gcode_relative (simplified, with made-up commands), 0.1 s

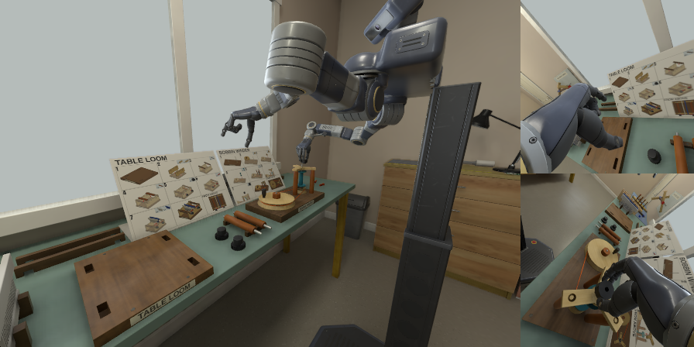R 521 -298 256, 0 0 -100, 0 100 0, 32, tips 15 22 124, 24 69 125, 7 70 125, -10 43 56, -22 42 51. L 462 339 412, 39 13 -91, -76 -51 -40, 57, tips 15 2 124, 15 -96 125, 6 -44 74, -10 -40 66, -22 -39 60. Base. Camera -90 812 438, 65 -73 -21, -74 -67 0

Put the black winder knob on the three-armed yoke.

T1 G91 G1 X2.2 Y0.8 Z-0.6 A0.0 B0.0 C0.0 S17.7
T2 G91 G1 X0.0 Y0.0 Z0.0 A0.0 B0.0 C0.0 S57.0
